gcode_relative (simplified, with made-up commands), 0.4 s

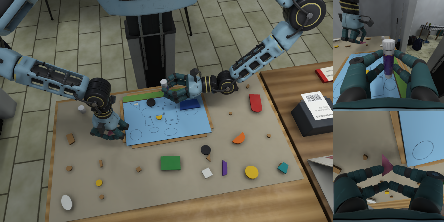R 348 -207 42, 16 -6 -99, 31 95 0, 15, tips 19 -16 108, 19 15 109, -19 6 108, -19 -7 107. L 214 17 92, -18 -97 -17, -98 18 0, 16, tips 18 16 130, 19 -16 130, -19 -16 130, -19 16 130. Base. Camera 723 -53 805, -50 7 -86, 17 99 -2

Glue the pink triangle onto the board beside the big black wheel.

T1 G91 G1 X-61.8 Y56.6 Z2.4 A0.6 B0.2 C30.4 S0.0
T2 G91 G1 X0.0 Y0.0 Z0.0 A0.0 B0.0 C0.0 S1.0
